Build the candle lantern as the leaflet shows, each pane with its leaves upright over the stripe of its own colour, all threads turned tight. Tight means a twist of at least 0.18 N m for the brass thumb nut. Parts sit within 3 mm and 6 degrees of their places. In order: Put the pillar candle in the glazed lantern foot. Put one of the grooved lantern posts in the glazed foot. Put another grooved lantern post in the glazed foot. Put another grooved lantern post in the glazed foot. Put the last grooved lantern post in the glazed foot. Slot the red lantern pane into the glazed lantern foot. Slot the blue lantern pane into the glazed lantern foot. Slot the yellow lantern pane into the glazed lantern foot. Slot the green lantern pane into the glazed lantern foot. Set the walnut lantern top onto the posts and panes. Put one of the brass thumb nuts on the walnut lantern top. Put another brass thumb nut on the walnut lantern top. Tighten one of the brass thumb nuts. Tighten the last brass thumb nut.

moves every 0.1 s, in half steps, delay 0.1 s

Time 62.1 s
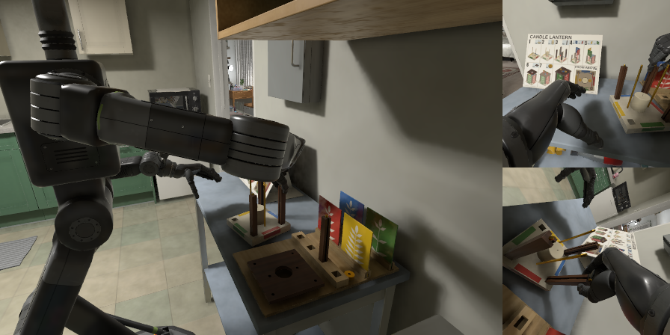C520 R523592461533591525445497584010t515529624i516561626m507545563r490543555l478542551e502527359 L458603493564571472437528428096t515512623i521394624m504394625r487393622l472396602e333581483

Rt499496500m500499505r500498506l500499504
Rt499499500m500498507r500499504l501499504
Rt500501500i500501500r500498507l501499506
Rm500499504r500499505
Rr500499504l500499504
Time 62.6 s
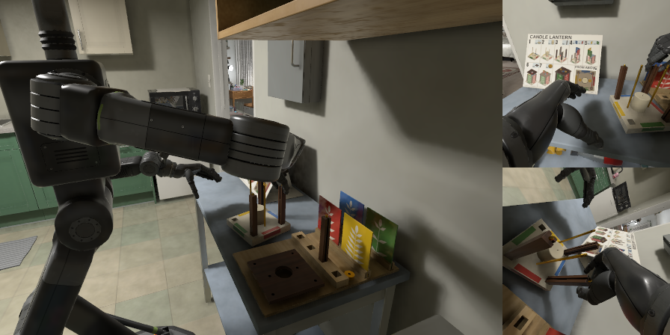C520 R523592461533591525445496584018t515523624i515570625m507544570r490541561l478540555e502527359 L458603493564571472437528428096t515512623i521394624m504394625r487393622l472396602e333581483

R500498500m499500502l500500502
Rr500500501
hold
hold
R499468494t500499500
R499442482500502500500
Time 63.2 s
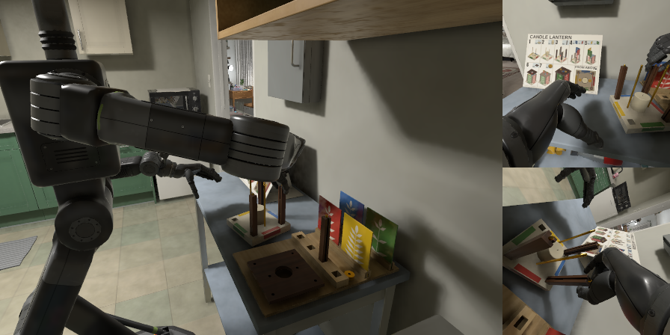C520 R523592461533591525445496584018t515524624i515570625m506543574r490540566l478539560e502527359 L458603493564571472437528428096t515512623i521394624m504394625r487393622l472396602e333581483

R499442450500506500500e494458444
R501466415498510501500
R511484393497512499500
R523494386497512499500
R543500396497512499500
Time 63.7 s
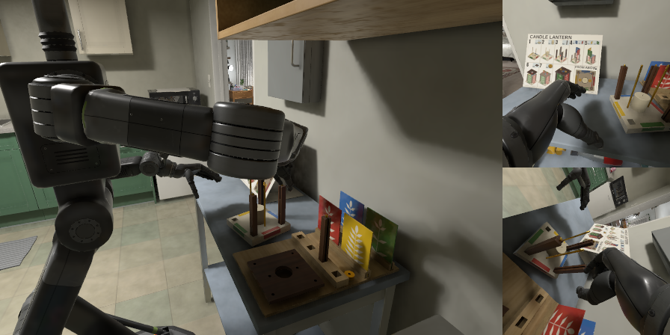C520 R525582442536591522451498587018t515523624i515570625m506543574r490540566l478539560e499520343 L458603493564571472437528428096t515512623i521394624m504394625r487393622l472396602e333582483

R558500408497512499500e472498445
R570500415497512499500e478496460
R573500418497512499500e479500466
R565500427497510499500e485502477
R552498441499508498500e488502482
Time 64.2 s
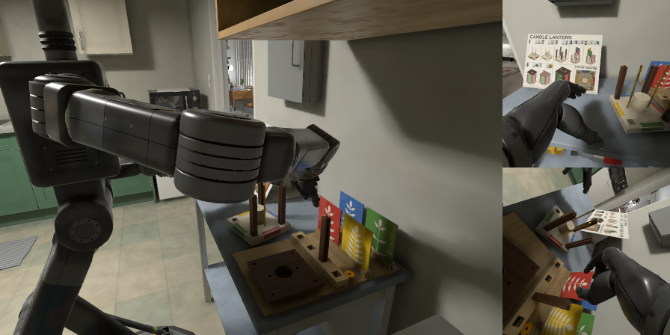C520 R540582419538591517461499592018t515523624i515570625m506543574r490540566l478539560e492520329 L458603493564571472437528428096t515512623i521394624m504394625r487393622l472396602e333581483

R533500461500506500500e495498491
R521500477e498500497
R510498490
hold
hold
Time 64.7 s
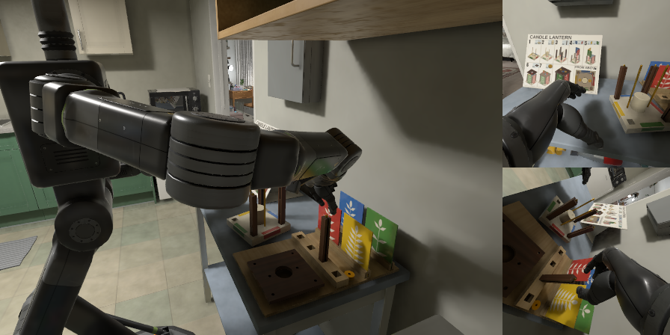C520 R547582411539591516464499593018t515523624i515570625m506543574r490540566l478539560e490520326 L458603492564571472437529428096t515512623i521394624m504394625r487393622l472396602e333581483

hold
hold
hold
R500498504
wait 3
R498508501
R498518501
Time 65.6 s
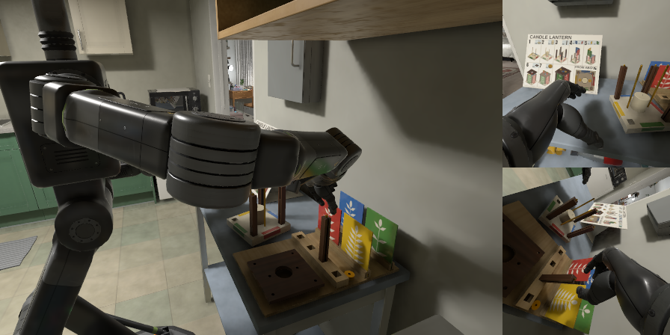C520 R547582411539591516464499593018t515523624i515570625m506543574r490540566l478539560e490520327 L458603492564571472437529428096t515512623i521394624m504394625r487393622l472396602e333581483

R499536503499500498500
R499546503
R497544504
R497528504
R499512503
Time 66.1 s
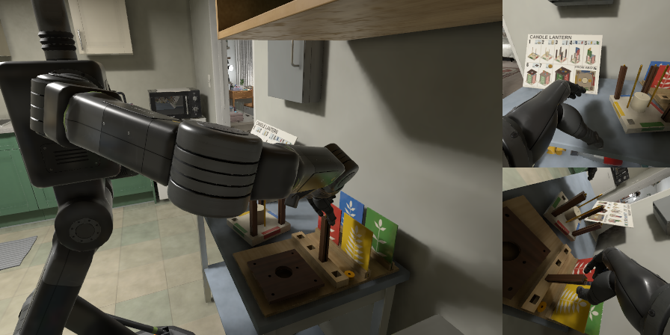C520 R547591411539591515464500593018t515523624i515570625m506543574r490540566l478539560e490524328 L458603492564571472437529428096t515512623i521394624m504394625r487393622l472396602e333581483

hold
hold
Rt500502500i500498500
Rt500504500i500496500
Rt500504500
Rt500504500i500496500
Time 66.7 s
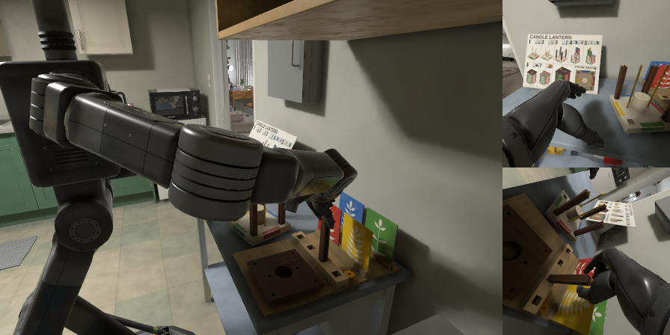C520 R547593411540591515464500593015t515526624i515568625m506543574r490540566l478539560e490525328 L458603492564571472437529428096t515512623i521394624m504394625r487393622l472396602e333581483

Rt500503500i500496500
Rt500503500i500496500
Rt500503500i500496500
Rt500503500i500496500
Rt500503500i500496500
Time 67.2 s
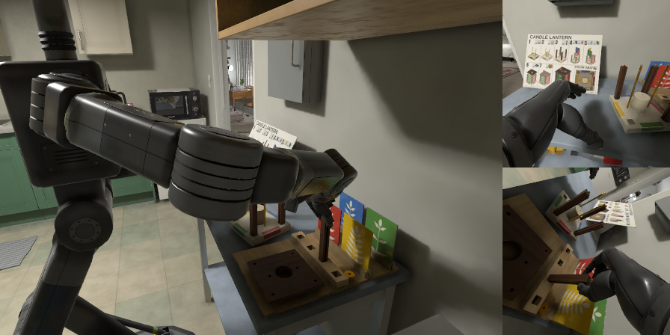C520 R547592411540591515464500593007t515530624i516562625m506543574r490540566l478539560e490525328 L458603492564571472437529428096t515512623i521394624m504394625r487393622l472396602e333581483

Rt500499500i500499500
Rt501510497i502489496m500500499r500500499l500500499
Rt502522492i504479491m500500497r500500497l501500497
Rt503530487i505472486
Ri504474487m500500497r500500497l501501497
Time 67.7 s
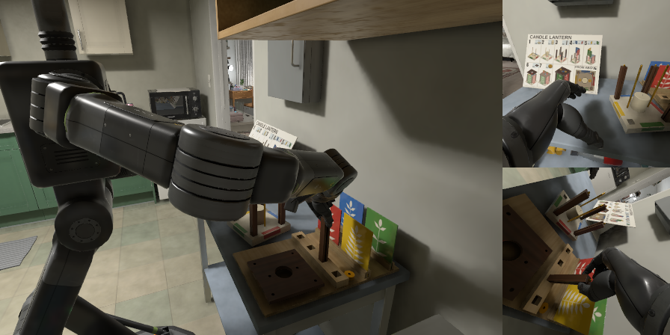C520 R547593411540591515464500593004t516532624i517559625m506543572r490540564l479539558e490525328 L458603492564571472437529428096t515512623i521394624m504394625r487393622l472396602e333581483

Ri504474487m500500497r500500497l501500498
Rt503528488m500500497r500500497l500500498
Rm500500497r500500497l500500498
hold
R499482503m500500497r500501497l500501498
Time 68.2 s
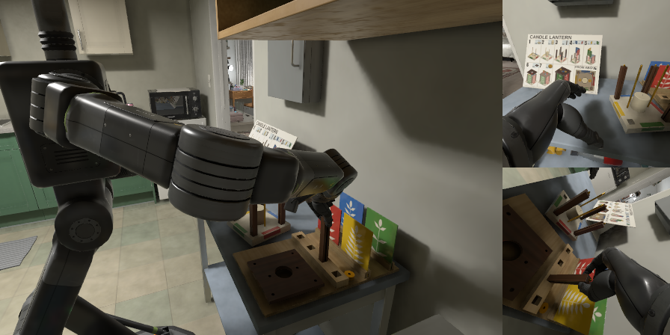C520 R547593411540591515464500593004t515533624i516559625m506543568r490540560l479540554e490525328 L458603492564571472437529428096t515512623i521394624m504394625r487393622l472396602e333581483

R499454503
R491442505t504528488m500500497l500501498
R476452511m500501498r499501499
R457472517498498501500e492480486
R437488526498496501500e492482486
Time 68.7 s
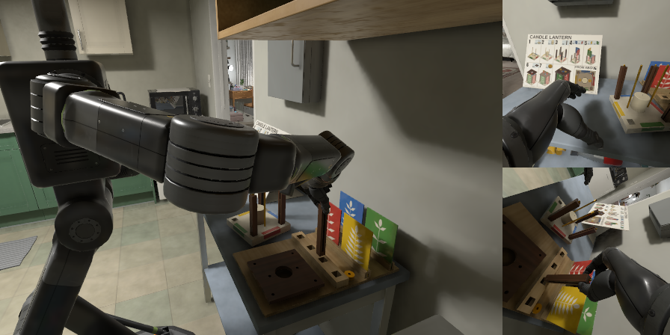C520 R544583412540591515464500593004t515533624i516559625m506544564r490541557l479541552e490521326 L458603492564571472437529428096t515512623i521394624m504394625r487393622l472396602e333581483

R416496533500492500500m500501499r500501499l500501499e493484488
R396500540500492500500e490494487
R385498544500492500500e493496492
R379498547501492502500e499494498
R379500547501490502500
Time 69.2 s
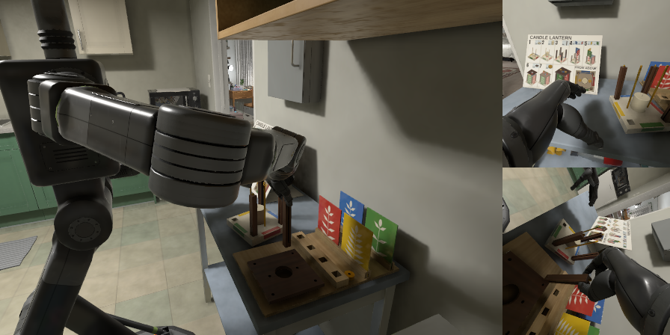C520 R523582420539591517459501591004t515533624i516559625m506545563r490542556l478542551e487518323 L458603492564571472437529428096t515512623i521394624m504394625r487393622l472396602e333581483

R381498546500490500500
R388498549500492500500
R396500556501492502500
R413500569501492502500
R434500583501492502500
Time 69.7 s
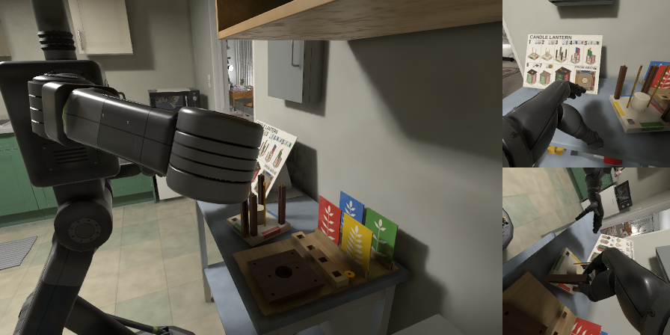C520 R491582434537591521451500587004t515533624i516559625m506545563r490542556l478542551e491520328 L458603492564571472437529428096t515512623i521394624m504394625r487393622l472396602e333581483

R459498599501492502500e546522603
R481498609500494500500e544514615
R492502610500494500500 L501500502
R498508595
R502514570500496500500
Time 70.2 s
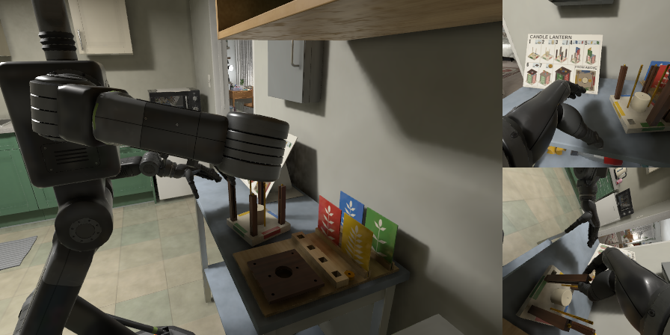C520 R483583459535591523446500584004t515533624i516559625m506545563r490542556l478542551e501525353 L458603493564571472437528428096t515512623i521394624m504394625r487393622l472396602e333581483

R502516545
R502514524
hold
hold
R501498497502500499500
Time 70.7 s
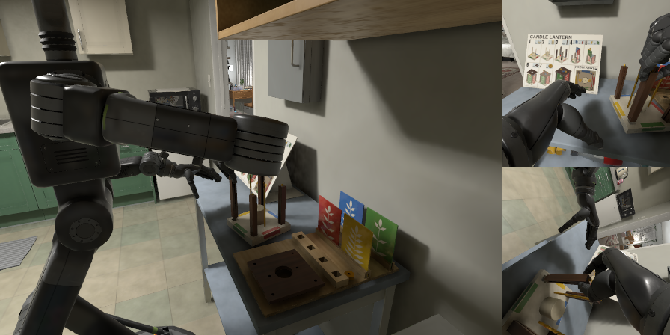C520 R483586468535591523445500584004t515533624i516559625m506545563r490542556l478542551e503528365 L458603493564571472437528428096t515512623i521394624m504394625r487393622l472396602e333581483

hold
R500500500
hold
hold
R502502499
R502504499498502501500
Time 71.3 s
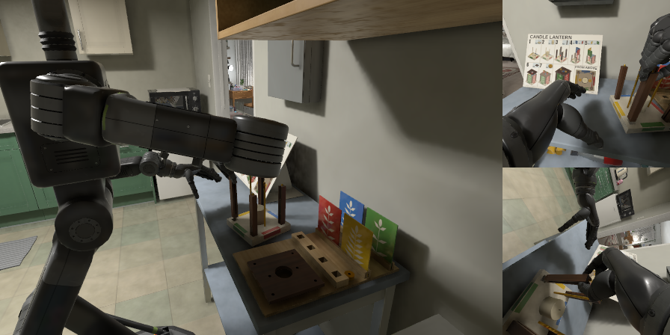C520 R483586468536590523445500584004t515533624i516559625m506545563r490542556l478542551e503528365 L458603493564571472437528428096t515512623i521394624m504394625r487393622l472396602e333581483

R503508498
R502510499498502501500
R502512499
R502512499
R502512499
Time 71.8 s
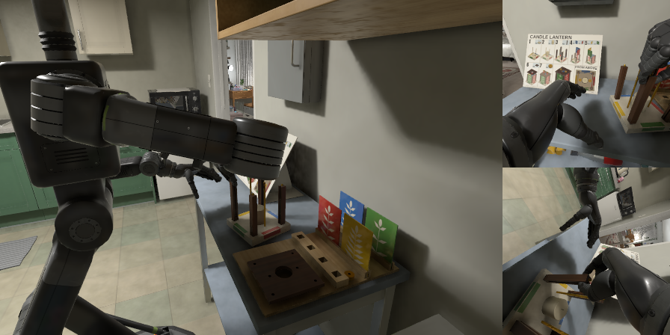C520 R483588468535591522446501584004t515533624i516559625m506545563r490542556l478542551e502530365 L458603493564571472437528428096t515512623i521394624m504394625r487393622l472396602e333581483

R500510500
hold
hold
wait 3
R501498497
hold
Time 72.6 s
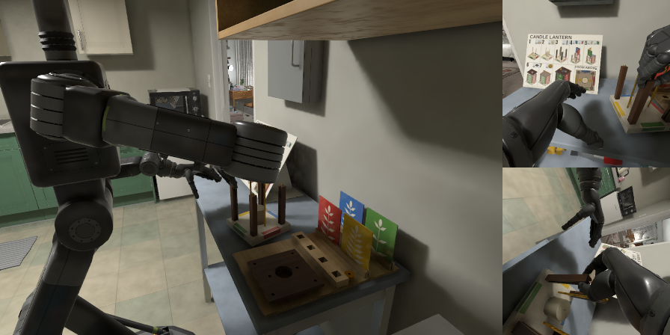C520 R483591468535591522446501584004t515533624i516559625m506545563r490542556l478542551e502531365 L458603493564571472437528428096t515512623i521394624m504394625r487393622l472396602e333581483

hold
hold
R503506501498504501500
R504512503498508501500t503522492i504480492r500501500
R501510502t501508498i501493498
Rt500499500i499500500r500499500
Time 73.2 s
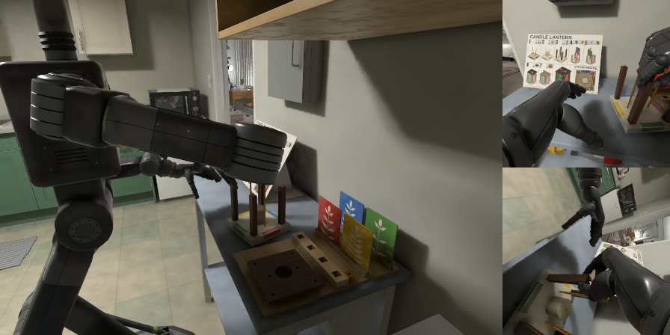C520 R484592468535591520448501586005t515533624i516559625m506545563r490542556l478542551e502532365 L458603493564571472437528428096t515512623i521394624m504394625r487393622l472396602e333581483

Rt500499500i498501500r500499500
Rt500498500i499502500
Ri500502500
Rt501494500i500506500m500500502r500500501l500499501
Rt500494500i500507500m500501504r500498503
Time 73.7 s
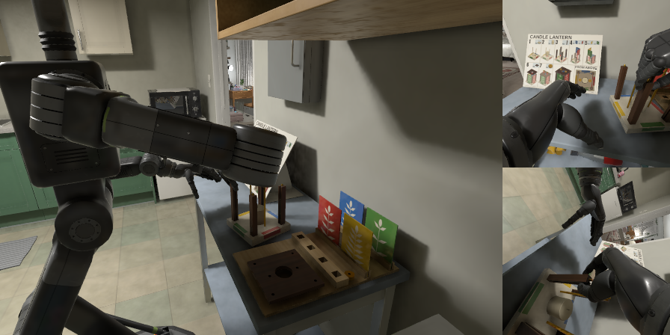C520 R484592468536591520449501586009t515530624i515562625m506545563r490542556l478542551e502533365 L458603493564571472437528428096t515512623i521394624m504394625r487393622l472396602e333581483

Ri500505500m500499505r500499506l501498505
Rm500498507r500499504l500499503
Rr500500503l501499506
Rm500501503r500500502
Rm500500502r500500502l501499504
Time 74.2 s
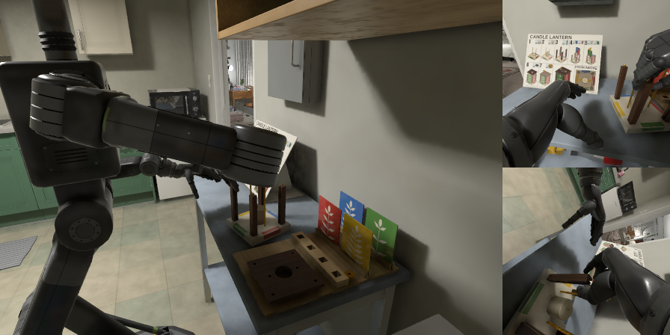C520 R484592468536591520449501586017t515524624i516569625m506543571r490540561l478540555e502533365 L458603493564571472437528428096t515512623i521394624m504394625r487393622l472396602e333581483

Rm500500502r500500502
Rm500500502r500500502
Rm500500502r500500502
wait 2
R502478499
R502458499
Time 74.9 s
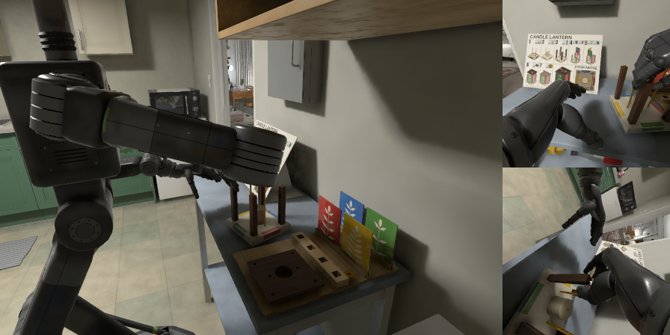C520 R483592468536591520449501586017t515524624i516569625m506543574r490540565l479539559e502533365 L458603493564571472437528428096t515512623i521394624m504394625r487393622l472396602e333581483

R500446500
R500450500
R500468500
hold
hold
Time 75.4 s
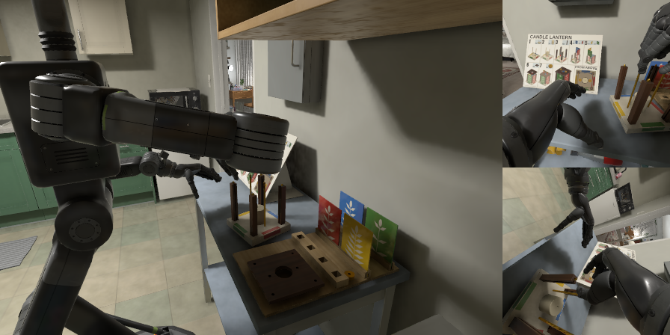C520 R483582468536591520449501586017t515524624i516569625m506543574r490540565l479539559e503527365 L458603493564571472437528428096t515512623i521394624m504394625r487393622l472396602e333581483

hold
Rt500499501i499502501m500500501
Rt500492502i500511502m499500509
Rt500479502i502523502m498513533
Rt500473500i506530499m498542547
Rt500473497i506523497m500555539
Ri506514497m502544517
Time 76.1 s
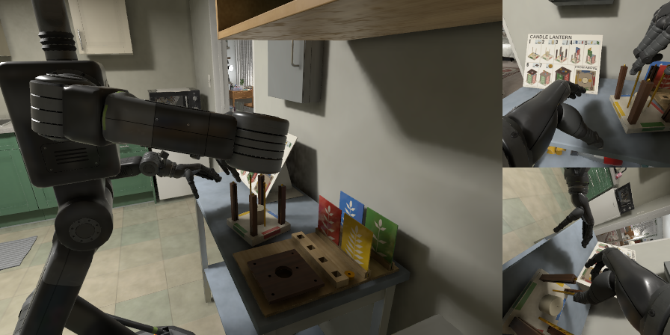C520 R483582468536591520449501586054t515505626i518592627m504556609r490540565l479539559e503527365 L458603493564571472437528428096t515512623i521394624m504394625r487393622l472396602e333581483

Rm502526502
Rt500497499m501512499
hold
hold
R502498499
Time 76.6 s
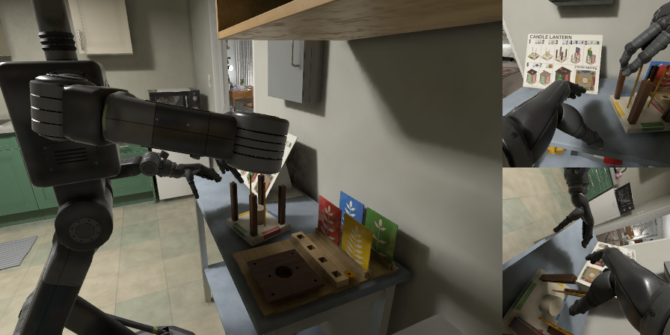C520 R483582468536591520449501586096t515488623i523605625m506606625r490540565l479539559e503527365 L458603493564571472437528428096t515512623i521394624m504394625r487393622l472396602e333581483

hold
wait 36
R510470497500508500500t500508501i500497501m500497500e503476498
R524446494503516501500t500513501i500491501m500491500
R548454487503532501500t500516501i500488500m500488500
R571482479503548501500t500513500i500490499m500488500
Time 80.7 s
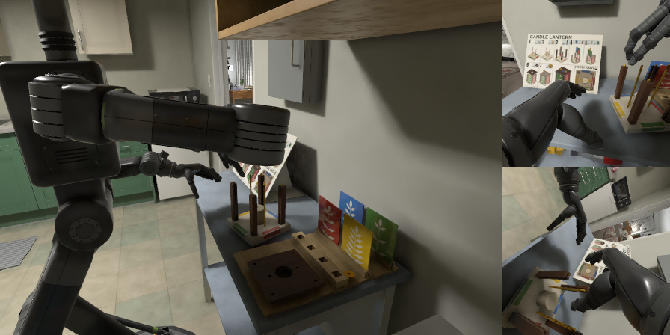C520 R487575467537591518456500590086t515498624i523598626m506600625r490540565l479539559e504523364 L458603493564571472437528428096t515512623i521394624m504394625r487393622l472396602e333581483

R596498471504564500500t500513500i500491499m500488500
R614500466506576499500t500514500i500489500m500488500
R625498465506584499500t500515500i500487500m500488500
R629498465506588499500t500512500i500487500m500488500
R629498465506586499500t500509500i500488500m500488500e501510513
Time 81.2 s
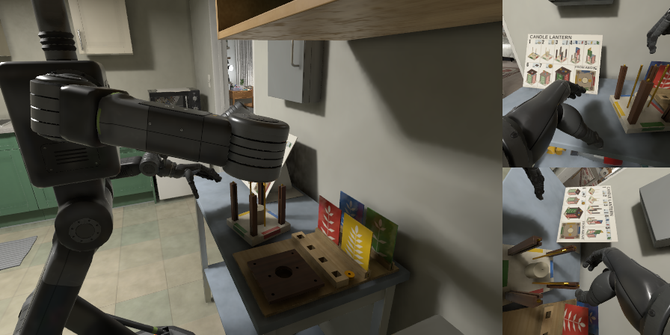C520 R514574458541591497517496598046t515519624i523579625m506581625r490540565l479539559e502527358 L458603493564571472437528428096t515512623i521394624m504394625r487393622l472396602e333581483

R631498464506588499500t500508500i500489500m500488500e503506526
R629498465506586499500t500502500i500491500m500489500e505504541
R623502466505582497500t500502500i500496500m500495500e504508548
R604518469503570498500m500499500e501512547
R583536477503556498500t501509498i500497499m500497499r500500499l500500499e499518547
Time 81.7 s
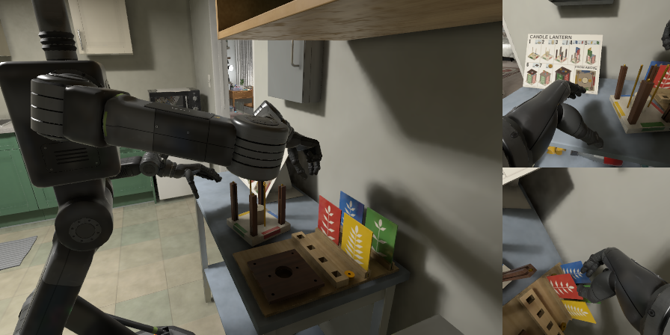C520 R546575448530592475579491561024t515527624i523566625m506566625r490540565l479539559e503529365 L458603493564571472437528428096t515512623i521394624m504394625r487393622l472396602e333581483

R556556485502538499500t500500499i501500500m500499500r500500501l500500501
R532566491502522499500t500505499i500497500m500496499r499500500l500500499
R512546498t499497501i500500501m500500501r500500501l500500501
R503516498499502498500t500501500i500499500m500499500l500500499
R500500500t500498501m500501500l500500501
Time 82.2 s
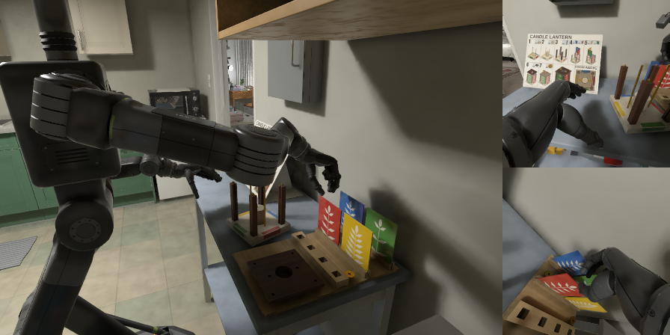C520 R556587445523593470591490539017t515531623i524564625m506563625r490540566l479539559e502535374 L458603493564571472437528428096t515512623i521394624m504394625r487393622l472396602e333581483

Rm500501500
hold
hold
R498506501
R497516499
R497530499
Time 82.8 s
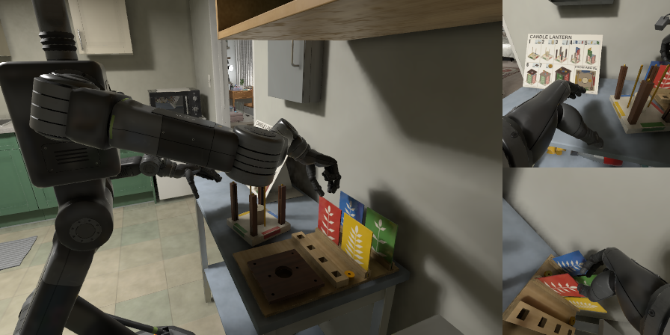C520 R556587445523592469591490539020t515529624i524564625m506564625r490540566l479539560e501535374 L458603493564571472437528428096t515512623i521394624m504394625r487393622l472396602e333581483

R499538498
R500534500
R500524500
R498510501
R499504498
